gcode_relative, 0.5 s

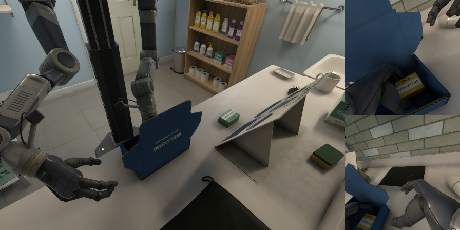R 666 -188 131, -13 73 -67, 98 17 0, 75, tips 15 2 125, 24 92 126, 6 92 125, -10 40 66, -22 39 60. L 581 -25 21, 10 -25 -96, -98 -18 -5, 60, tips 15 -8 124, 24 -83 126, 6 -83 126, -10 -41 63, -21 -39 56. Base. Camera 971 -163 559, -65 38 -66, 49 87 2

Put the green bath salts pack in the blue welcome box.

T1 G91 G1 X0.0 Y-0.3 Z-0.1 A0.0 B0.0 C0.0 S75.4
T2 G91 G1 X-10.6 Y15.7 Z75.2 A0.0 B0.0 C0.0 S57.9
T2 M100 (thumb) 0.1 -3.0 0.1
T2 M100 (ring) 0.1 0.2 2.8
T2 M100 (little) 0.5 -0.3 1.9
